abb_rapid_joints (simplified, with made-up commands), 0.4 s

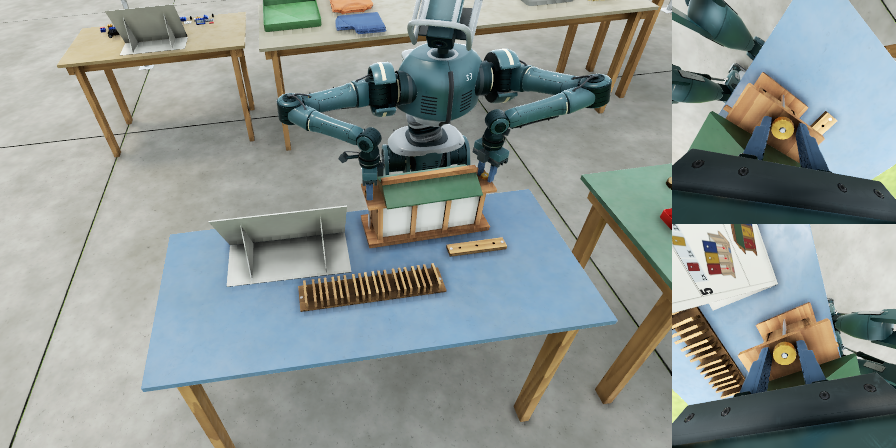R joints 100 80 -105 133 -92 85 151, 320 -304 193, 0 0 -100, -99 14 0, 36. L joints 103 36 -106 131 -87 77 -150, 310 101 197, 1 0 -100, 90 44 1, 36. Torso joints 421. Base. Camera 1494 -513 1203, -72 5 -69, 13 99 -5
T_ROB_R: MoveAbsJ [100.5,80.0,-104.6,132.9,-91.7,85.5,151.1], v10, fine, tool0;
T_ROB_R: g_MoveTo 35.8;
T_ROB_L: MoveAbsJ [103.5,35.6,-106.1,131.1,-87.4,76.8,-150.3], v10, fine, tool0;
T_ROB_L: g_MoveTo 35.7;
Set_torso [421.4];
Set_base [0.0,0.0,0.0];

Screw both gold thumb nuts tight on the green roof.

T_ROB_R: MoveAbsJ [99.1,79.6,-103.0,132.7,-91.4,86.2,101.9], v20, fine, tool0;
T_ROB_L: MoveAbsJ [105.0,35.0,-107.5,130.9,-86.4,75.9,-101.5], v20, fine, tool0;
